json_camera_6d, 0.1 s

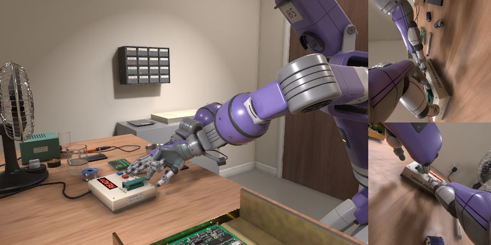R -91 196 878, -22 98 2, -79 -16 -59, 31, tips 55 104 74, 27 144 96, 4 154 100, -18 144 97. L -84 162 742, -61 68 -40, 64 13 -76, 24, tips 15 -20 124, 15 -75 125, 6 -43 74, -10 -40 66. Camera 350, -2 -98 -18
{"right": {"position": [-0.091, 0.196, 0.878], "rotation": [0.571, 0.147, -0.807, -0.791, -0.163, -0.589], "gripper": 0.031, "thumb": [0.055, 0.104, 0.074], "index": [0.027, 0.144, 0.096], "middle": [0.004, 0.154, 0.100], "ring": [-0.018, 0.144, 0.097]}, "left": {"position": [-0.084, 0.162, 0.742], "rotation": [0.467, 0.719, 0.514, 0.636, 0.131, -0.760], "gripper": 0.024, "thumb": [0.015, -0.020, 0.124], "index": [0.015, -0.075, 0.125], "middle": [0.006, -0.043, 0.074], "ring": [-0.010, -0.040, 0.066]}}

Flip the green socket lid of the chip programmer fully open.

{"right": {"position": [-0.087, 0.204, 0.882], "rotation": [0.569, 0.144, -0.810, -0.801, -0.123, -0.585], "gripper": 0.015, "thumb": [0.056, 0.104, 0.074], "index": [0.026, 0.142, 0.098], "middle": [0.004, 0.144, 0.111], "ring": [-0.017, 0.139, 0.102]}, "left": {"position": [-0.089, 0.167, 0.740], "rotation": [0.468, 0.718, 0.514, 0.636, 0.130, -0.761], "gripper": 0.024, "thumb": [0.015, -0.020, 0.124], "index": [0.015, -0.075, 0.125], "middle": [0.006, -0.043, 0.074], "ring": [-0.010, -0.041, 0.066]}}
